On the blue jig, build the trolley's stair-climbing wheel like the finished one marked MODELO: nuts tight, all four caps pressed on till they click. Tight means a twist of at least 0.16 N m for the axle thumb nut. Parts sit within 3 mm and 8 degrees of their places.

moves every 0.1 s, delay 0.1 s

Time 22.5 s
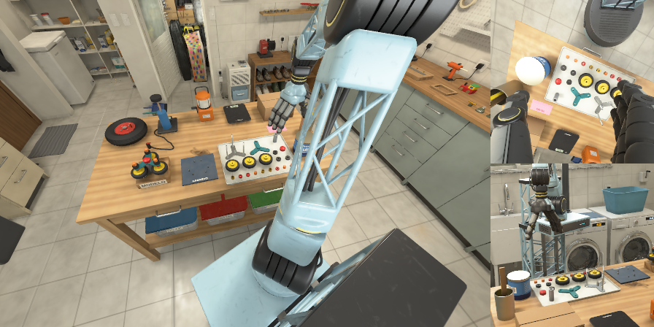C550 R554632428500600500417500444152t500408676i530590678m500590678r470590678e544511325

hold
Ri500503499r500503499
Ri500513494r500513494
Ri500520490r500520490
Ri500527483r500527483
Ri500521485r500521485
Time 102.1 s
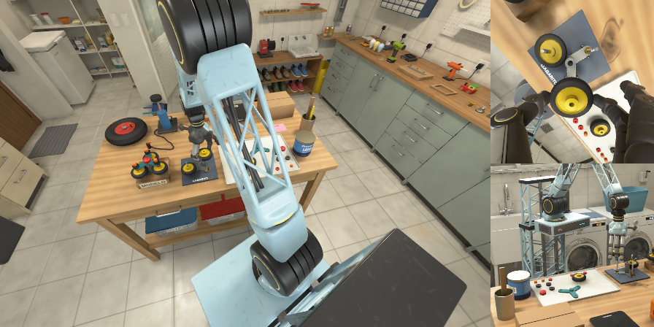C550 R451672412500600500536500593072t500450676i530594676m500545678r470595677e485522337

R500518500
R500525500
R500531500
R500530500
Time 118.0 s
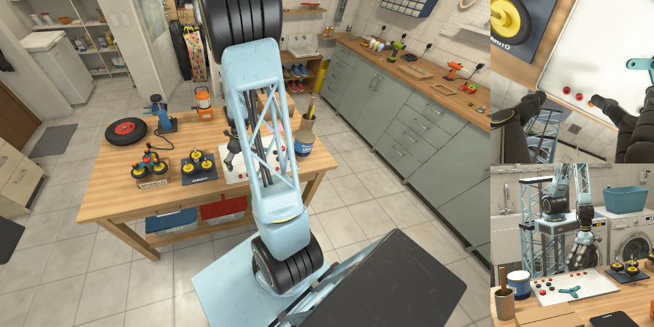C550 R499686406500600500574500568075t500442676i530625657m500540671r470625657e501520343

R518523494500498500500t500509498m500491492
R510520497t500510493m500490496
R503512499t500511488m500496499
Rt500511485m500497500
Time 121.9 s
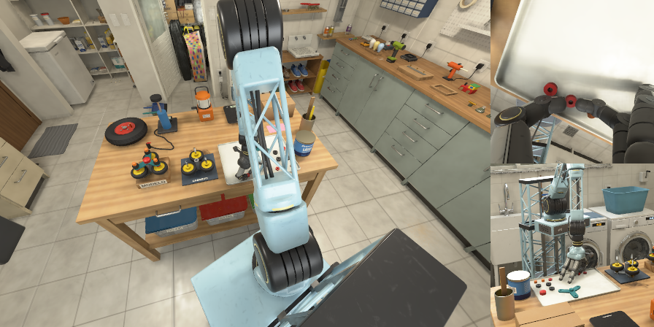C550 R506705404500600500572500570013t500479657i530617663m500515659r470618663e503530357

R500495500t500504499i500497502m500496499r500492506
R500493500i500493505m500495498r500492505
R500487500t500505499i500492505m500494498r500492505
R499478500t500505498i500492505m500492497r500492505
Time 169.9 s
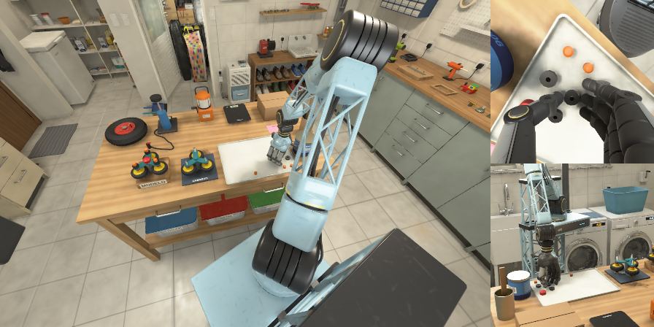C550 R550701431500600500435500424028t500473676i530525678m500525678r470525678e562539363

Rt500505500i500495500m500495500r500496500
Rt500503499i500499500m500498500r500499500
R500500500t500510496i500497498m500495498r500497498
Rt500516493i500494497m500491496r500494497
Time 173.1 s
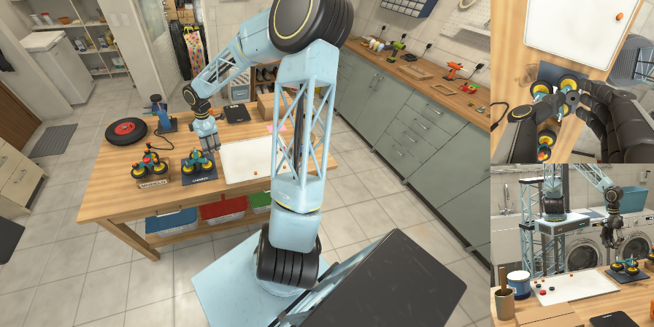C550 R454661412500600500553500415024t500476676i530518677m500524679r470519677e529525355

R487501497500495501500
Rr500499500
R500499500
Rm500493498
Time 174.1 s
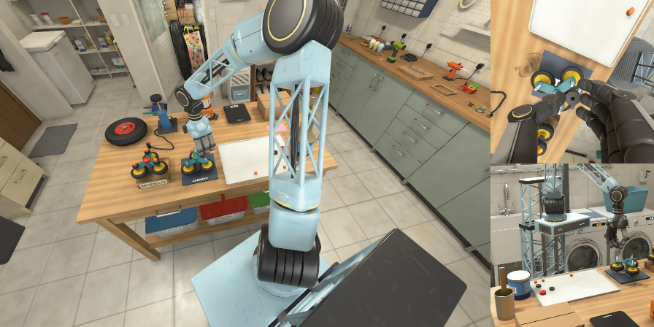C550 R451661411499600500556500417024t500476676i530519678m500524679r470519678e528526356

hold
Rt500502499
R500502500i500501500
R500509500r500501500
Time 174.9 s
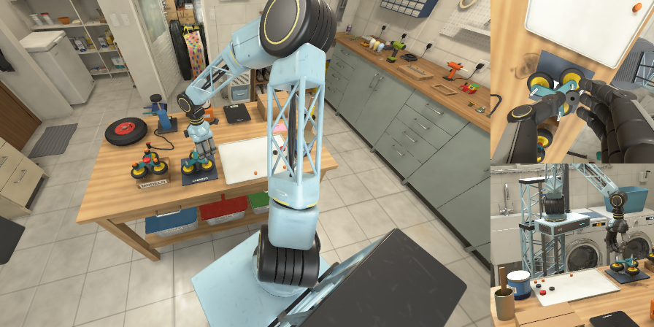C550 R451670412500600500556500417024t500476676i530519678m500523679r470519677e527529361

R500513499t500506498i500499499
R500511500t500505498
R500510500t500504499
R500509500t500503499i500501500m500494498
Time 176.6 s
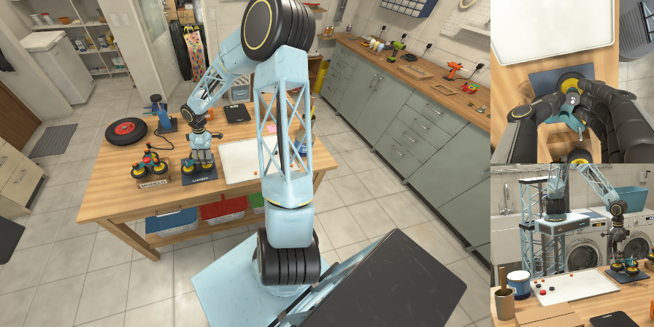C550 R451679412500600499484499401023t500477676i530518677m500523678r470518677e514529359

R501500499500549500500
R501500500500549499500m500492498
R500500499500549499500
R500500499500548500500
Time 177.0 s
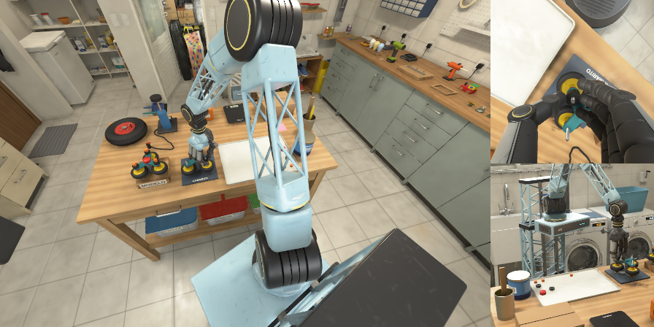C550 R451679412500600499421500438023t500477676i530517677m500524678r470518677e506526354

R500500499500548500500t500505498m500493498
R500501500500549499500t500505499i500501500
R500501500500549499500r500500501
R500500500500548500500
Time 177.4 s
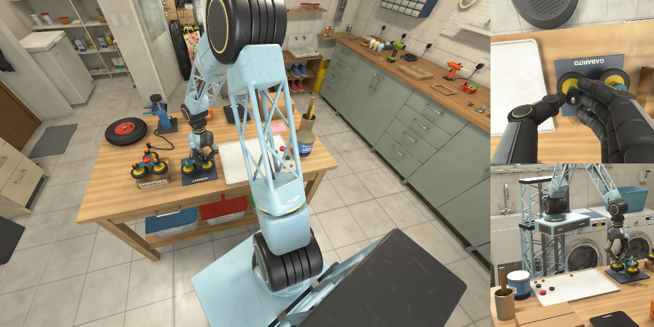C550 R451679411500600499400500508023t500477676i530517677m500524678r470518677e498525349

R501500500500548500500
R500501499500549499500t500504499
R500501499500549499500m500494499r500501500
R500500500500549500500t500503499i500501500
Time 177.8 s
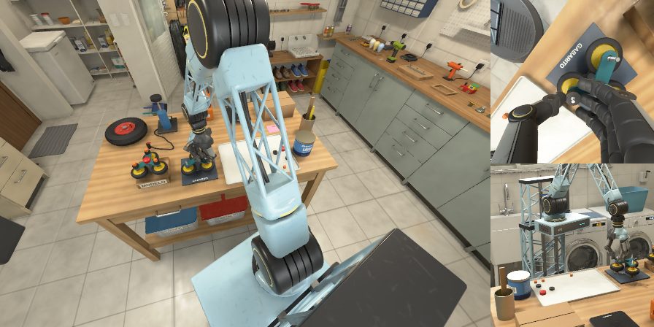C550 R451679411500600500431500573023t500477676i530518677m500524678r470518678e490524344

R500500500500548500500
R500501500500548499500t500502499
R500501500500549499500
R500500499500549500500t500503499
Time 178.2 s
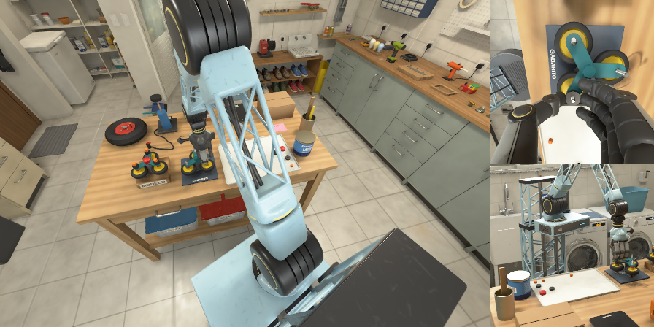C550 R451679411500600500498500600024t500476676i530518677m500524679r470519678e483525340

R500500499500548500500t500504499m500493498
R500501499500548500500i500499500
R500501500500549499500
R500500500500549499500
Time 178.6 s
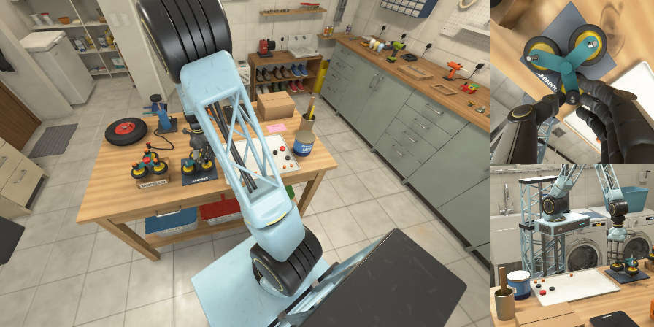C550 R451679411500600500566500575024t500477676i530518677m500524679r470519678e475526335

R499500500500548500500
R500500500500548500500
R500501500500549500500
R500501500500549499500i500501500m500494498
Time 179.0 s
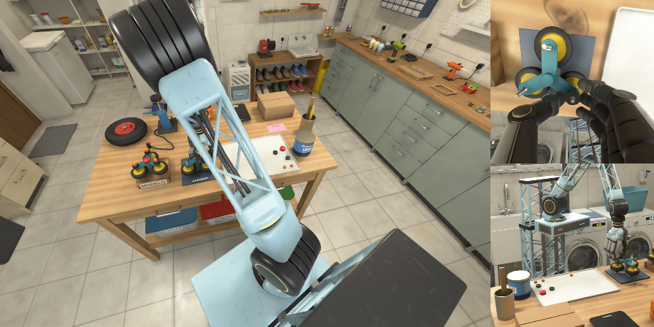C550 R451679411500600500599500511024t500476676i530518677m500523679r470519678e467528331

R500500500500549499500
R500500500500548500500
R500501500500548500500
R501500500500549499500
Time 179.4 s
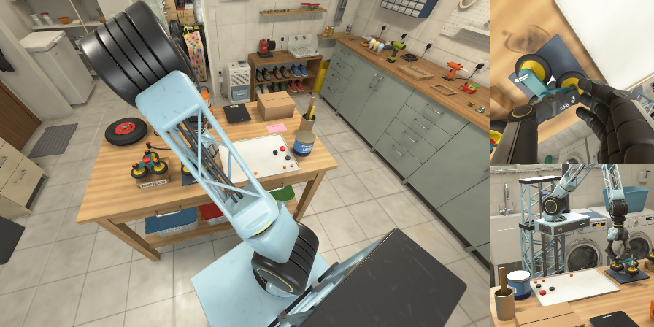C550 R451679412500600500581500442023t500476676i530519677m500523678r470519678e458532326

R501500500500538499500
R500500500500518500500
hold
hold
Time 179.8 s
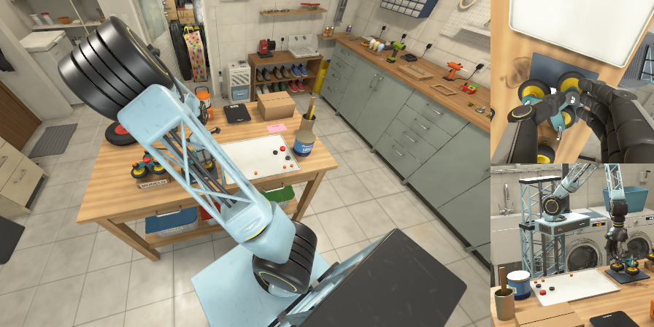C550 R451679412500600500548500412024t500476676i530519677m500523678r470519678e453535324

hold
R501500500500501500500t500502499m500497499
R501500500500502500500t500501500m500499500
Rt500499500i500501500m500501500r500501500
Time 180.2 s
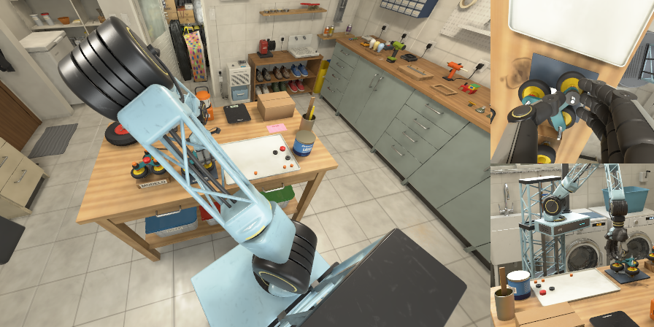C550 R451679412500600500548500412024t500476676i530519677m500523678r470519678e453535324

R500499500500496500500
R500495500500486500500t500499500i500502500m500501500r500502500
R499491500500476500500t500499500i500502500m500501500r500502500
R500491500500465500500t500495500i500506500m500505500r500506500
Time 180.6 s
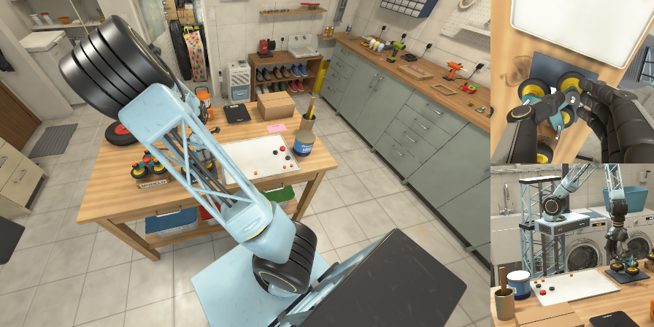C550 R451678412500600500559500419027t500474676i530520677m500525679r470520678e456532324

R500495500500455500500t500494499i500507500r500507500
R499498500500452500500t500496499m500503499r500506500
R499499499500452500500i500504501
R500499499500451500500
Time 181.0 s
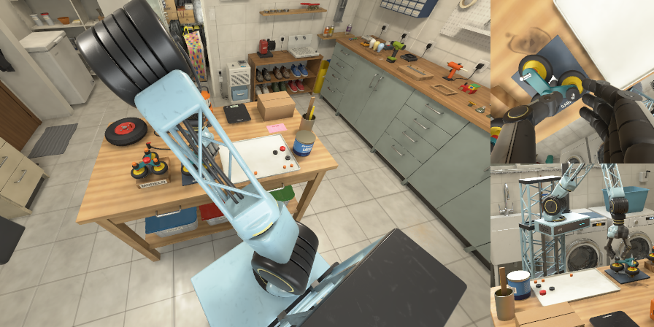C550 R450676411500600500596500473036t500470676i530527677m500529678r470527678e465528328

R500499499500451501500
R500500499500451501500
R501500499500452500500
R501500499500452500500
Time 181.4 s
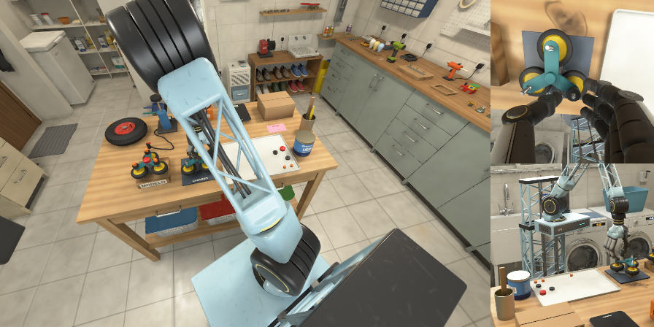C550 R450676411500600500589500545036t500469676i530528678m500529678r470528678e473525332

R501499500500451500500
R501499500500451500500
R501500499500452500500
R501500499499452500500
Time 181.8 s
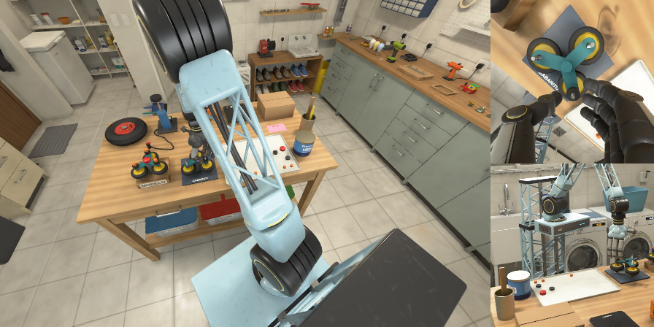C550 R451676411500600500535499594036t500469676i530528678m500529678r470528678e481523336

R501500500499452500500
R501500501500451501500
R501500501500451501500
R501499500500452500500
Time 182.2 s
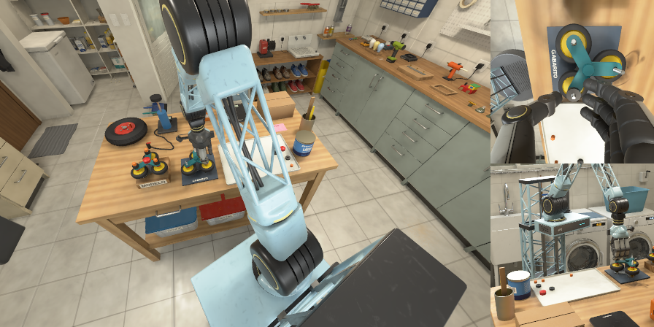C550 R451676411500600500463500593036t500469676i530528678m500529678r470528678e489523341

R501500500500452500500
R501500501500451500500
R501500501500451500500
R500500501500452500500
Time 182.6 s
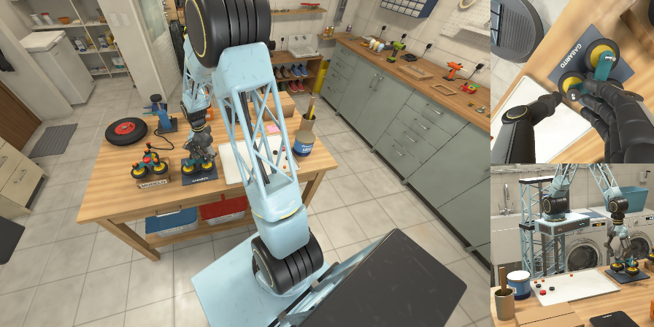C550 R451676411500600500410500544036t500469676i530528678m500529678r470528678e496523345

R500500501500452500500
R500500501500452500500
R500500501499451500500
R500500501499451500500
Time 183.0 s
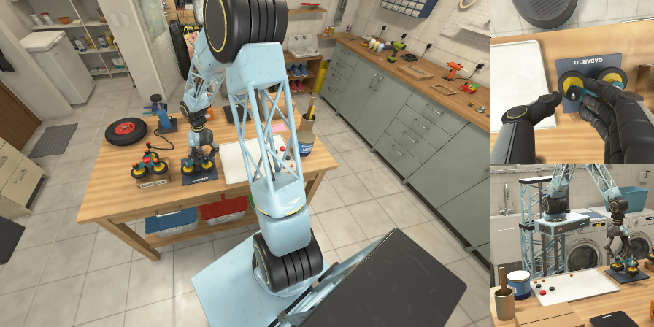C550 R451676411500600500404500472036t500469676i530528678m500529678r470528678e503524350

R500500501500452500500
R500500500500452500500
R499500500500451500500
R499500501500451501500
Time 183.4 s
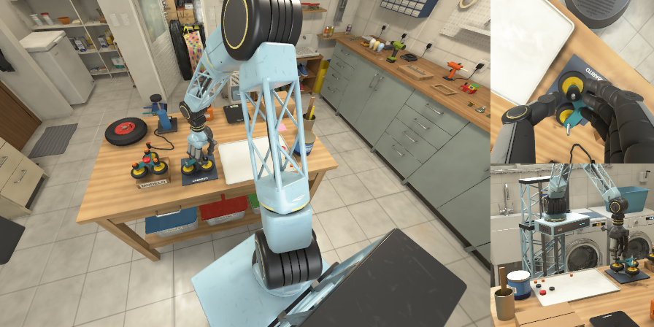C550 R451676412500600500448500415036t500469676i530528678m500529678r470528678e511526355

R499500500500452501500
R500501500500452500500
R499503500500452500500
R499506500500459500500
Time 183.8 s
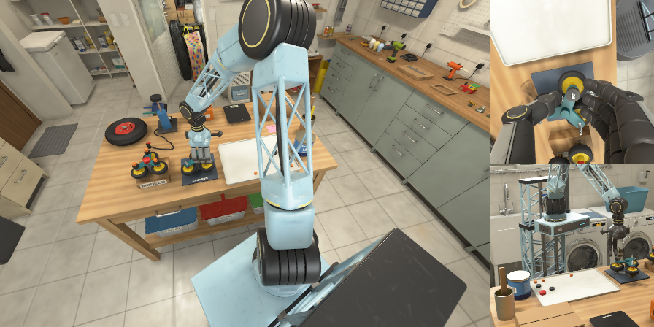C550 R451676412500600500519500402036t500469676i530528678m500529678r470528678e519530361

R500508500500468500500
R499506499500481500500
R500503500
R500500499500499500500
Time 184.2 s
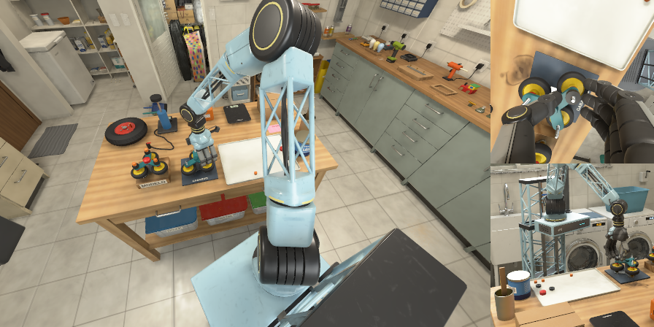C550 R451679412500600500556500417036t500469676i530528678m500529678r470528678e522532364

hold
R500500500
hold
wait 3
Rt500502500i500497500m500498500r500498500
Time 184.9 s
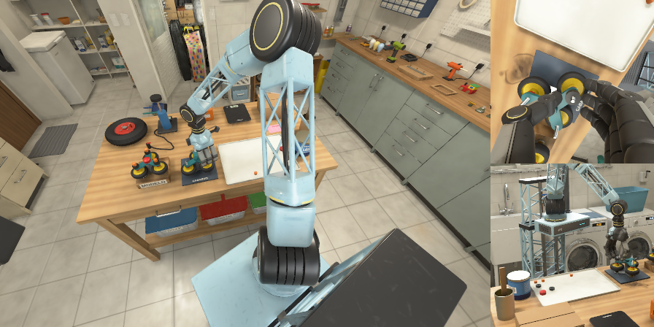C550 R451679412500600500556500417036t500469676i530528678m500529678r470528678e522532364

Rt500504500i500495500m500495500r500496500
Rt500504500i500495500m500496500
Rt500504500i500495500m500496500r500496500
Rt500504500i500495500m500496500r500496500
Rt500504500i500497500m500501500r500496500
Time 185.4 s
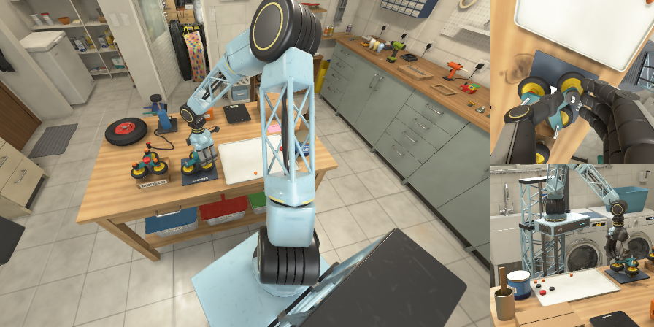C550 R451679412500600500556500417028t500474676i530522678m500525678r470523678e522532364

Rt500501500i500499500m500499500r500501500
Rt500505498i500498499m500496499r500499499
Rt500511496i500494498m500492498r500496499
Rt500514494i500493497m500491497r500493498
R500500500500508500500t500513495
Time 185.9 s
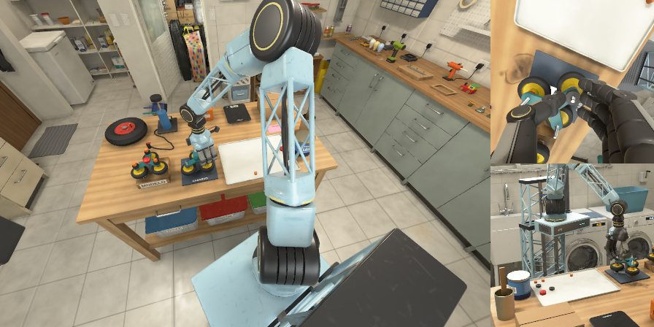C550 R451679412500600500556500417023t500478675i530517677m500524678r470520677e522532364

R501500500500527500500t500512496i500496499m500489497r500496499
R501499499500542500500t500511497
R501499499500548500500t500510497
R502500499500549500500t500509497m500489497
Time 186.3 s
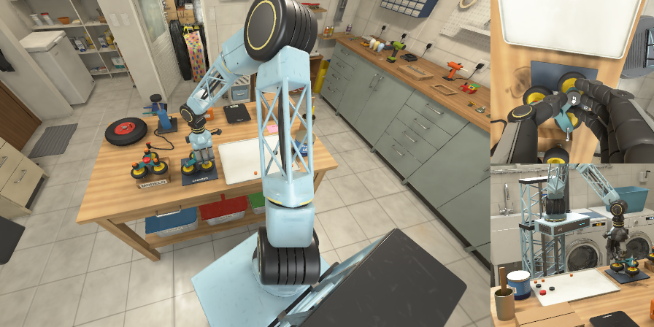C550 R451679412500600500515500401022t500479675i530512675m500525678r470515676e516530360

R501500499500549500500t500508498i500501501r500500501
R501500499500549500500t500507498m500491498r500501501
R501500499500549500500t500506498i500502501
R501500499500548500500t500505499m500492499r500502501
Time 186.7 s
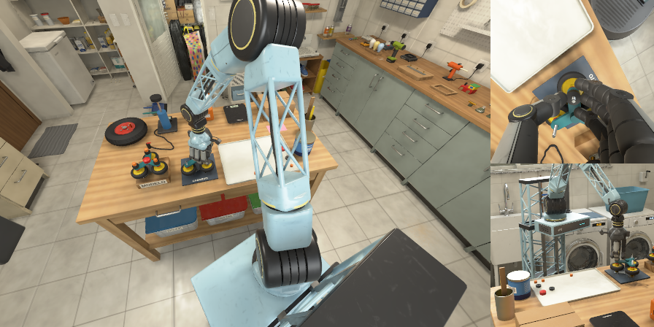C550 R451679412500600500444500417022t500479675i530513676m500525678r470515676e508527355

R500500499500548499500t500503499i500502501m500493499
R500500499500549499500r500502500
R500501499500549500500t500502499i500502500m500494498r500502500
R501501499500549500500t500501499i500502500r500502500
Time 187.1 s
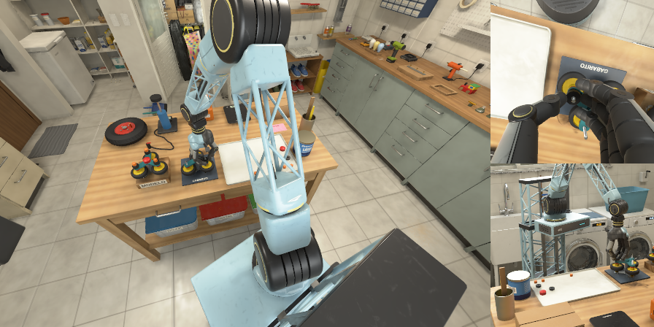C550 R451679411500600500403500476023t500478675i530514677m500525679r470517677e500525350

R501500500500548500500m500494498
R500500500500548500500t500503499m500493498
R500501499500549500500t500506499i500499500m500492498r500499500
R500501499500549500500t500507498i500498500m500491498r500498500
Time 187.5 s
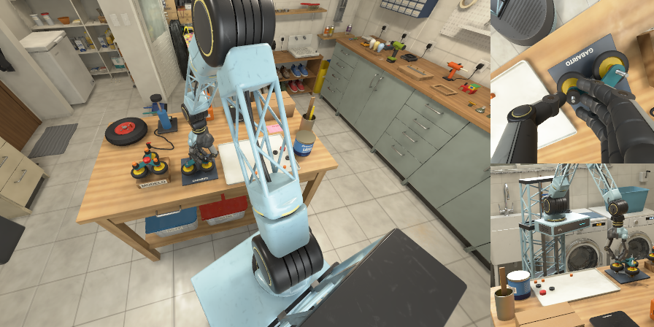C550 R451679411500600500412500548023t500478675i530516677m500524678r470518677e493524345

R500500499500548500500
R500500500500548499500
R499501500500549499500t500505499m500492498
R499501500500549500500t500503499m500493498r500501500
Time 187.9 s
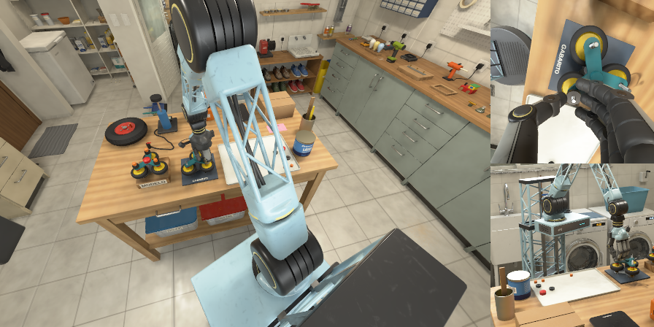C550 R451679411500600500467500594023t500479675i530514677m500525679r470517677e485524340

R500500500500549500500i500501500
R500501500500549500500t500502499
R499501500500548500500m500494498r500501500
R500500500500548500500m500493498
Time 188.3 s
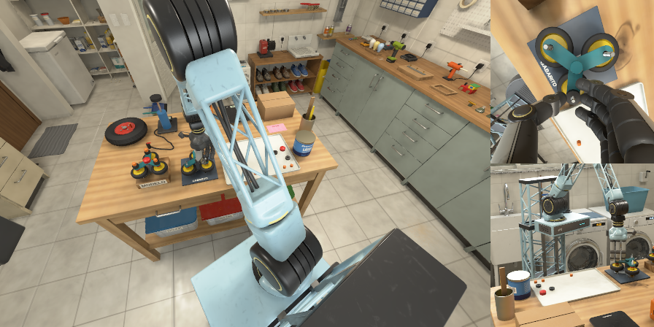C550 R451679411500600500540500592023t500478675i530515677m500524678r470517677e477525336

R500501500500549500500t500504499
R499501500500549499500t500505499m500493498r500499500
R499501500500548499500i500499500m500492498
R500501500500548500500
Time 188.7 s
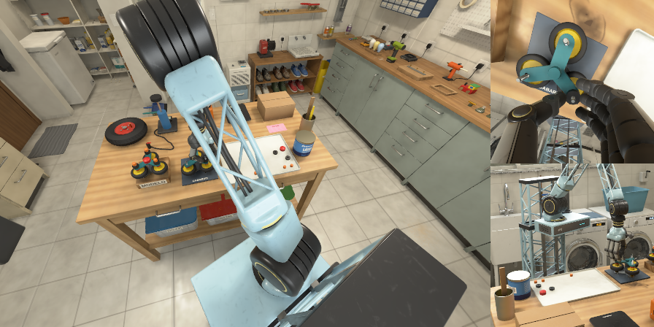C550 R450679411500600500591500541023t500478675i530515677m500524678r470518677e469528332

R500501500500549500500m500493498
R500501500500549500500t500504499i500501500
R500501501500548499500m500494498r500501500
R500501500500548499500t500503499
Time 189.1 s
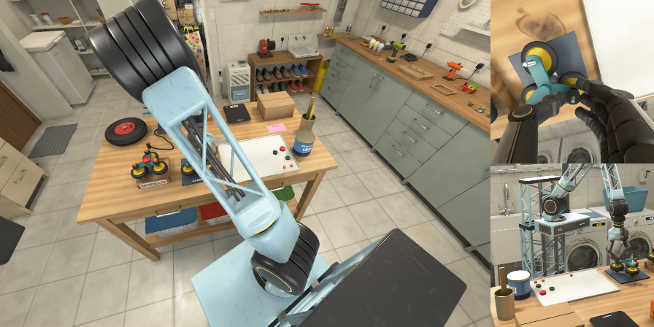C550 R451679411500600500595500469023t500478676i530515677m500524678r470517677e460531327

R500501500500549500500
R501501500500548500500
R501501500500532500500m500493498
R500501500500512500500t500504499
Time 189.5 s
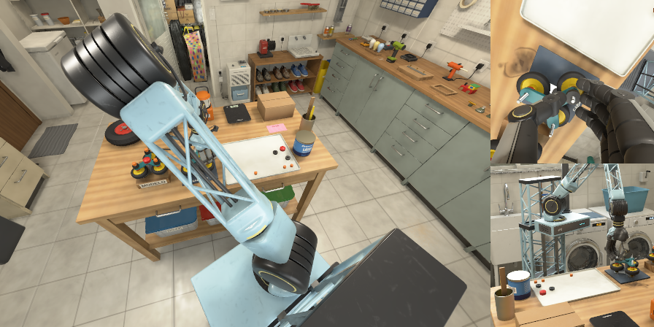C550 R451679412500600500553500415023t500477676i530515677m500524678r470518677e452535323

hold
hold
R500501500499501499500m500494498
R500500500499502500500t500501499m500498499
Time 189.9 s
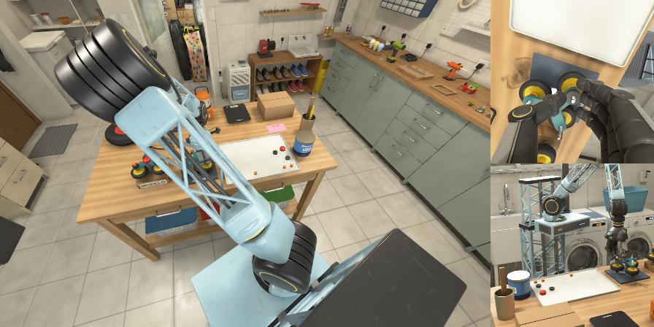C550 R451679412500600500548500412023t500477676i530515677m500524678r470518677e451535323

R500500500500500500500t500499500m500501500
R500499500500496500500i500501500r500501500
R500496500500487500500t500499500i500502500m500501500r500502500
R500493500500476500500t500499500m500501500
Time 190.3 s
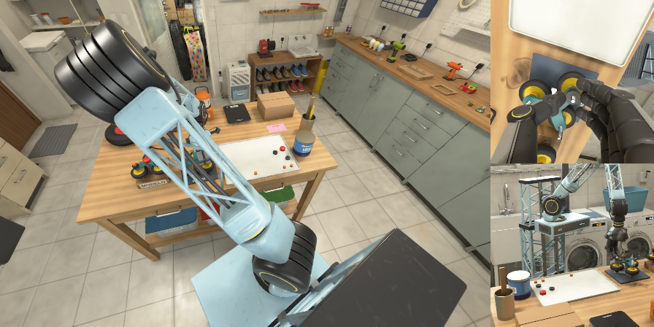C550 R451679412500600500551500414026t500476676i530516677m500525678r470518677e453534323

R500493499500464500500t500497500i500503500m500502500r500503500
R500495500500455500500t500494500i500509501m500505500r500507501
R500498500500452500500t500494500i500510501r500508501
R500499500500452500500i500508501m500502500
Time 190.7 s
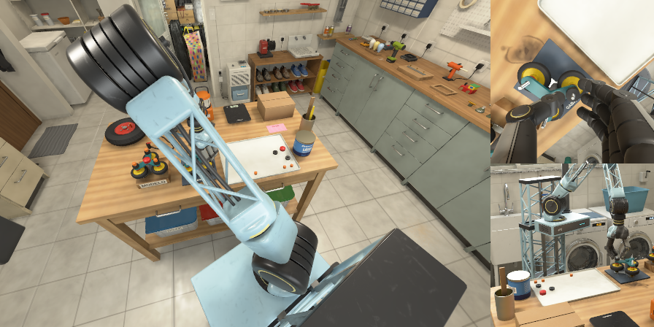C550 R451676411500600500590500456033t500473676i530522677m500529678r470523678e461530326

R500499499500451500500m500499500
R500499499500451501500i500502500r500502500
R501500499500452501500
R501500499500452500500i500501500
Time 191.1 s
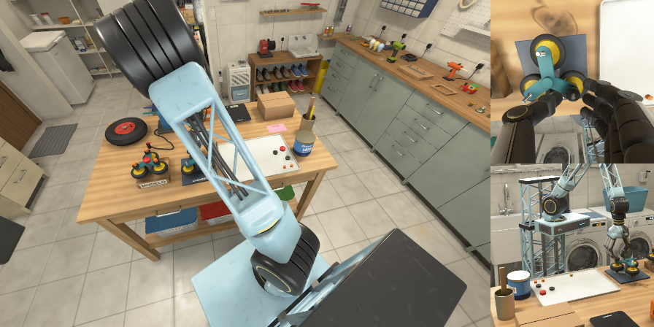C550 R450676411500600500596500528036t500470676i530528678m500529678r470528678e470526331

R500500499500451500500
R500500499500451500500
R501499500500452500500
R501499500499452500500
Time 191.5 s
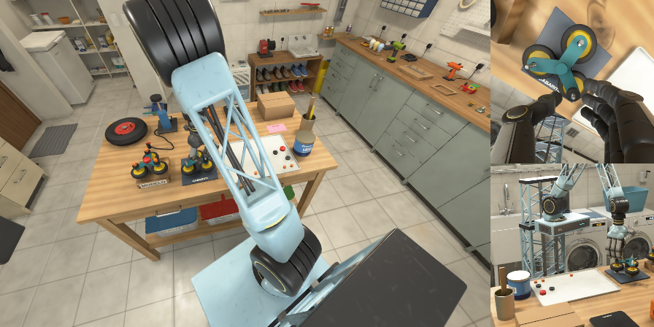C550 R450676411500600500552499585036t500470676i530528678m500529678r470528678e478524335

R501500500499452500500
R501500500500451501500
R501500500500451501500
R501500500500452500500
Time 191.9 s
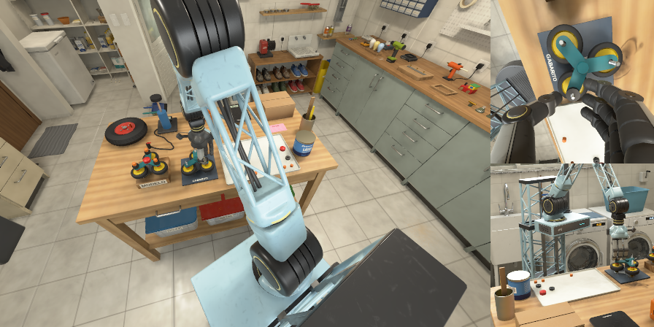C550 R451676411500600500481500598036t500470676i530528678m500529678r470529678e486523339

R501500501500452500500
R501500500500451500500
R502499500500451500500
R501500501500452500500
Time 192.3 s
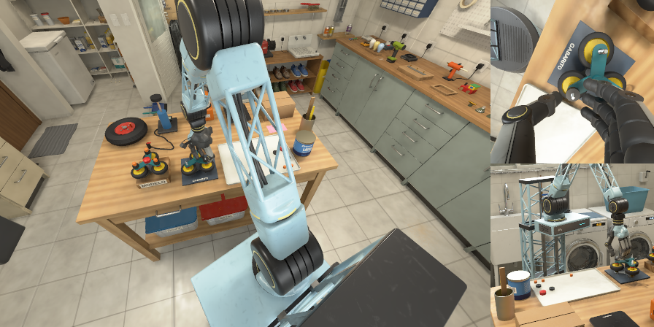C550 R451676411500600500414500552036t500470676i530528678m500529678r470529678e494523343

R500500501500452500500
R500500501499452500500
R500500501499452500500
R500500501500451500500
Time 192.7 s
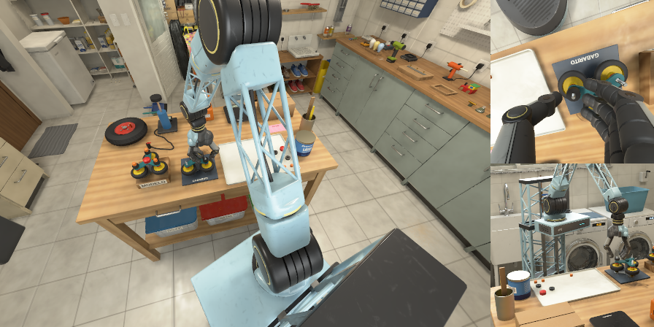C550 R451676411500600500400500491036t500470676i530528678m500529678r470529678e501524348

R500500501500451500500
R500500500500452500500e514503509
R499500501500452501500
R499500500500451500500
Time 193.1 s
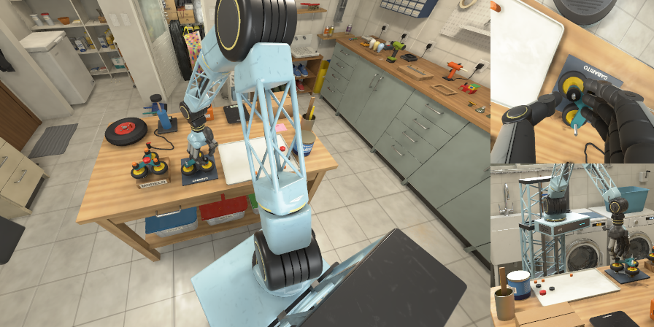C550 R451676411500600500433500426036t500470676i530528678m500529678r470529678e508525352

R500500501500451500500
R499500500500452500500
R499502500500452500500
R499503500500452500500
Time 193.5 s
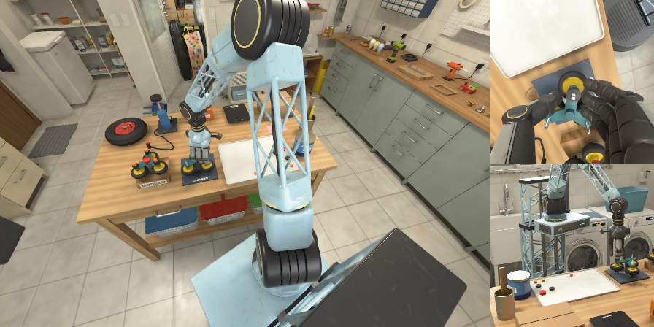C550 R451676412500600500500500400036t500470676i530528678m500529678r470529678e515528358

R499506500500459500500
R500508500500468500500
R500506499500481500500
R500502500500493500500
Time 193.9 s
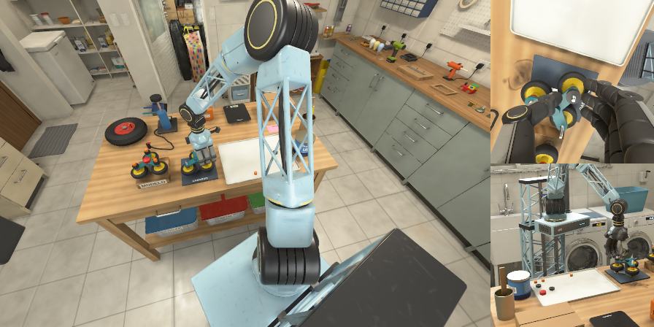C550 R451679412500600500555500417036t500470676i530528678m500529678r470529678e520532363

hold
R500500500
hold
hold
hold
